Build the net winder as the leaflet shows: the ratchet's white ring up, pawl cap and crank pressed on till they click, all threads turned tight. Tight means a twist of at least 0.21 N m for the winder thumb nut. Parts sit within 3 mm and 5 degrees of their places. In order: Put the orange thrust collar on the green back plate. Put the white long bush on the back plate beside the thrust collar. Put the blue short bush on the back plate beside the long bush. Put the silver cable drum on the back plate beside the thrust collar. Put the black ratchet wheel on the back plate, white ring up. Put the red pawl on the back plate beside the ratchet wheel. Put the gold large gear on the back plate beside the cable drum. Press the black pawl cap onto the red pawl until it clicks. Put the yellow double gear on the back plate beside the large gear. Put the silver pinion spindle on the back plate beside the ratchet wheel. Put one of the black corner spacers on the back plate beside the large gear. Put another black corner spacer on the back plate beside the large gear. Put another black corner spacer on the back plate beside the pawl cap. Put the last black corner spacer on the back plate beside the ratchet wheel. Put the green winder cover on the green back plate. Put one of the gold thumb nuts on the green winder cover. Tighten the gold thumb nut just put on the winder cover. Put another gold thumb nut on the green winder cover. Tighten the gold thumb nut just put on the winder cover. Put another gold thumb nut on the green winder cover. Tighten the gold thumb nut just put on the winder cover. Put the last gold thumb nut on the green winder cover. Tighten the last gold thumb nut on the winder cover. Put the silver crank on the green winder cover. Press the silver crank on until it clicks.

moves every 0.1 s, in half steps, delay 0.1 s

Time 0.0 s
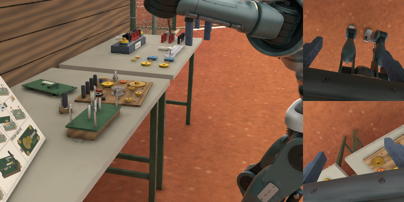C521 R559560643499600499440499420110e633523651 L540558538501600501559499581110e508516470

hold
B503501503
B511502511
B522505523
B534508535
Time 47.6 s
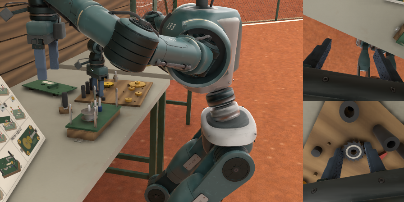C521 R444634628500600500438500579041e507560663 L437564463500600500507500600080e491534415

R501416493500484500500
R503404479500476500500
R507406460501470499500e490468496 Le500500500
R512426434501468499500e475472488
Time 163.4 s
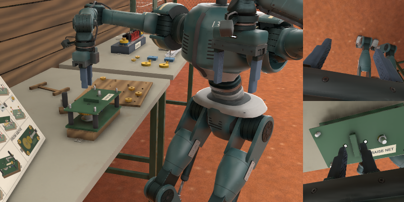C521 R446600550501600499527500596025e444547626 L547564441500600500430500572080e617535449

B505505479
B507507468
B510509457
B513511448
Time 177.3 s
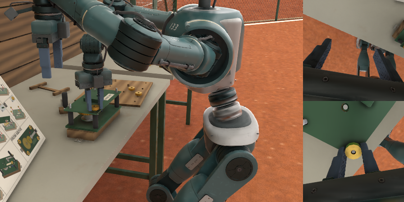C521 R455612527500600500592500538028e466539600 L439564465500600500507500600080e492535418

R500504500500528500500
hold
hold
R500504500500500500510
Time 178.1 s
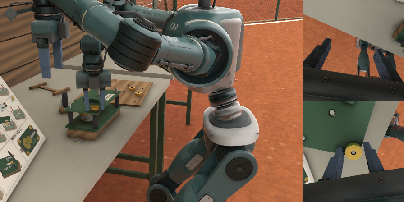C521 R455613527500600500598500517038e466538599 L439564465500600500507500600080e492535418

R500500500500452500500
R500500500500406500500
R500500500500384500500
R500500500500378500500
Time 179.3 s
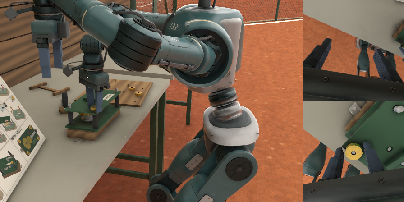C521 R455613527500600500427500568038e465545601 L439564465500600500507500600080e492535418

R500500500501378499500
R500500500501378499500
R500500500499380499500
R500500500499378499500
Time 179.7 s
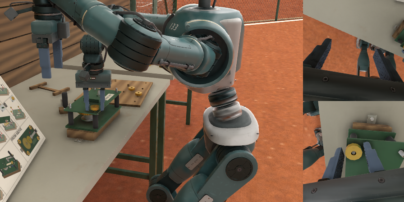C521 R455613527500600500401500486038e465547601 L439564465500600500507500600080e492535418

R500502500500378500500
R500502500500378500500
R500500500501378499500
R500500500501380499500e500498497
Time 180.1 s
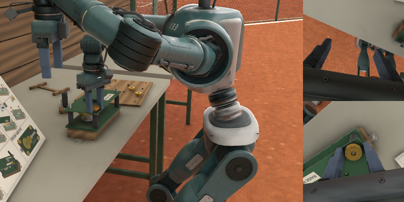C521 R455613527500600500448500414038e464549602 L439564465500600500507500600080e492535418

R501500499500378500500
R500500500499380499500
R500500500500378497500
R500500500500378500500
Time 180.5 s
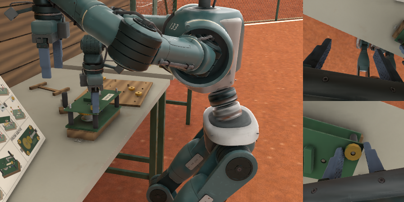C521 R455613527500600500533500406038e464549602 L439564465500600500507500600080e492535418

R500500500500378500500
R500500500500386500481
R500500500500430500500
R500500500500472500500
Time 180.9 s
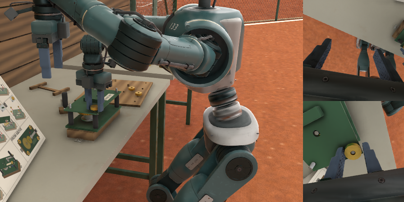C521 R455613527500600500592500461030e464551602 L439564465500600500507500600080e492535418

hold
R501500499500508500500
R501500499500550500500
R501500499500596500500
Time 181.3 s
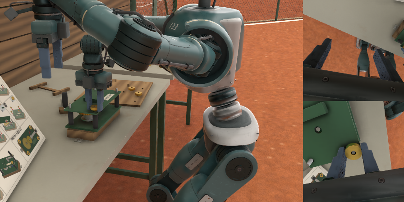C521 R455613527500600500592500460028e464551602 L439564465500600500507500600080e492535418

R501500499500618500500
R501500499500622500500
R501500499500624500500e501486499
R501500499501624501500
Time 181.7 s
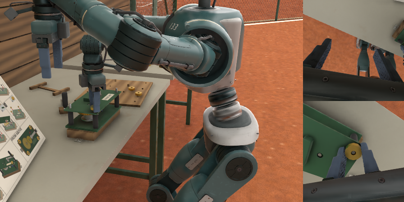C521 R455613527500600500532500405028e464551602 L439564465500600500507500600080e492535418

R501500499501624501500
R501500499500622500500
R501500499500624500500
R501500499501624501500
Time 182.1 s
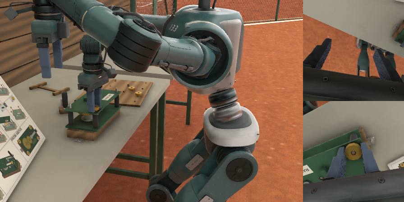C521 R455613527501600500446500416028e465548601 L439564465500600500507500600080e492535418

R501498499500624503500
R501498499499622501500
R501498499499622501500
R501498499499622501500
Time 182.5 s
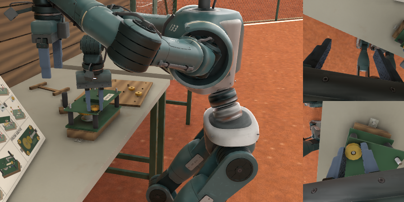C521 R455613528500600500401500489028e465547601 L439564465500600500507500600080e492535418

R501498499499624501500
R501498499500624503500
R501498499501622501500
R501498499501620501500
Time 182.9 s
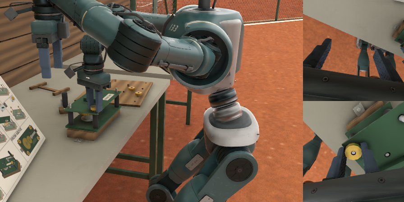C521 R455613527500600500429500571028e465546601 L439564465500600500507500600080e492535418

R501498499501622501500
R501498499501622501500e501482496
R501498499501620501500
R501498499501622501500
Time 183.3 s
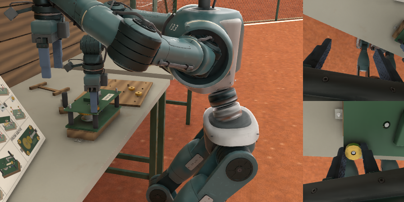C521 R455613527500600500511500599028e465544601 L439564465500600500507500600080e492535418

R501498499500622500500
R500498500500622500500
R500498500501622501500
R500498500501614501500e504480493
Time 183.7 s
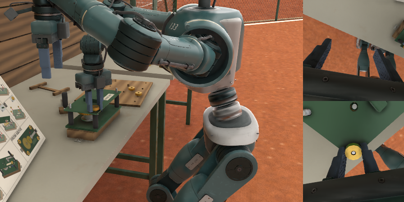C521 R455613527500600500584500555028e465541600 L439564465500600500507500600080e492535418

R501498499500574500500
R501498499500530500500
hold
hold
